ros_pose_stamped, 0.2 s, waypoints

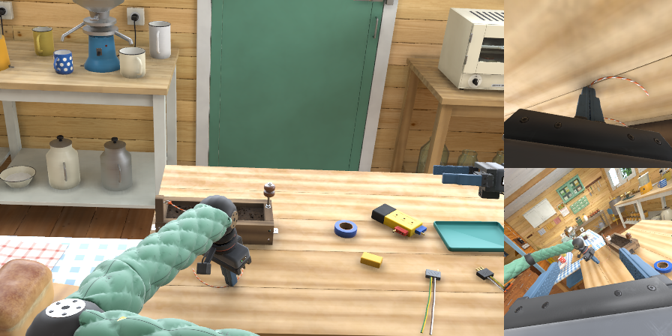R 565 -282 1109, 70 71 -7, 66 -68 -32, 110. L 817 77 814, 7 -27 -96, 97 26 0, 0. Camera -61 714 1672, 70 -54 -46, -59 -81 5
right_pose: {position: {x: 0.5651, y: -0.2818, z: 1.1093}, orientation: {x: -0.713, y: -0.167, z: -0.578, w: 0.361}}
right_gripper: {position: 0.1100}
left_pose: {position: {x: 0.8172, y: 0.0774, z: 0.8143}, orientation: {x: 0.604, y: 0.784, z: -0.085, w: 0.111}}
left_gripper: {position: 0.0000}

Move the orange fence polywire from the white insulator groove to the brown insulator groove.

right_pose: {position: {x: 0.5654, y: -0.2819, z: 1.1093}, orientation: {x: -0.713, y: -0.167, z: -0.578, w: 0.361}}
left_pose: {position: {x: 0.8178, y: 0.0767, z: 0.8133}, orientation: {x: 0.604, y: 0.784, z: -0.085, w: 0.112}}
left_gripper: {position: 0.0005}
